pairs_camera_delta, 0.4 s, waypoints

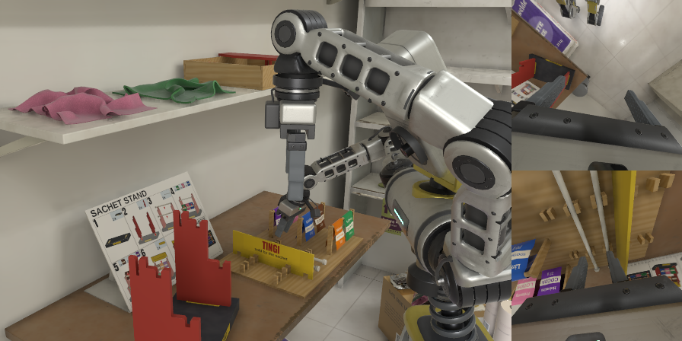R 86 194 1556, -32 83 46, -56 23 -80, 36. L 57 11 720, -1 95 31, -4 31 -95, 110. Base. Camera 774, 1 -95 -31

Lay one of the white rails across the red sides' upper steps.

R: position x=+22 y=+36 z=+25 rotation rx=-2.0 ry=+1.1 rz=-5.1 | L: position x=+0 y=+0 z=+0 | base forward=+0 left=+0 turn_left=+0.0
